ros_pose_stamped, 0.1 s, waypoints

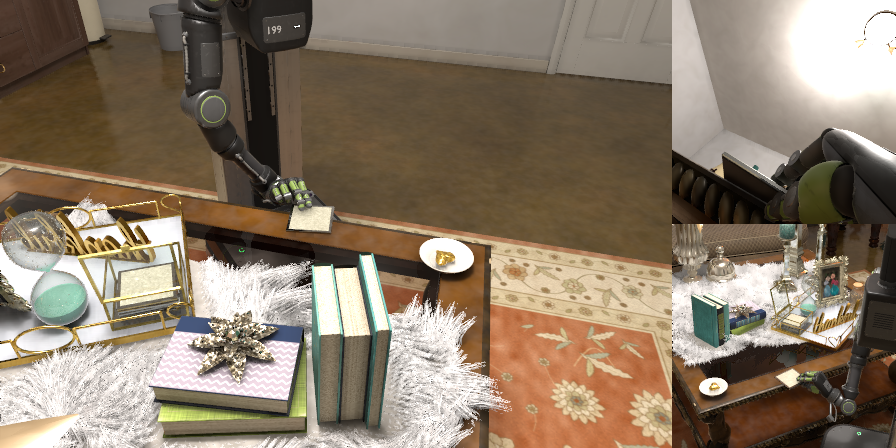R 326 -70 535, 96 -15 -21, 21 -3 98, 8, tips 16 40 114, 26 65 113, 7 63 115, -12 46 64, -26 44 58. Camera 1198 -518 1221, -68 42 -60, 51 86 2
pose: {position: {x: 0.3261, y: -0.0695, z: 0.5347}, orientation: {x: 0.591, y: 0.507, z: 0.405, w: 0.478}}
gripper: {position: 0.0078}
thumb: {thumb_x: 0.0157, thumb_y: 0.0397, thumb_z: 0.1143}
index: {index_x: 0.0256, index_y: 0.0647, index_z: 0.1131}
middle: {middle_x: 0.0066, middle_y: 0.0626, middle_z: 0.1145}
ring: {ring_x: -0.0125, ring_y: 0.0464, ring_z: 0.0640}
little: {little_x: -0.0259, little_y: 0.0441, little_z: 0.0581}

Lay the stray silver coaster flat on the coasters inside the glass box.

pose: {position: {x: 0.3264, y: -0.0700, z: 0.5357}, orientation: {x: 0.591, y: 0.507, z: 0.405, w: 0.479}}
gripper: {position: 0.0007}
thumb: {thumb_x: 0.0157, thumb_y: 0.0406, thumb_z: 0.1133}
index: {index_x: 0.0256, index_y: 0.0597, index_z: 0.1121}
middle: {middle_x: 0.0066, middle_y: 0.0576, middle_z: 0.1145}
ring: {ring_x: -0.0116, ring_y: 0.0456, ring_z: 0.0642}
little: {little_x: -0.0263, little_y: 0.0442, little_z: 0.0584}
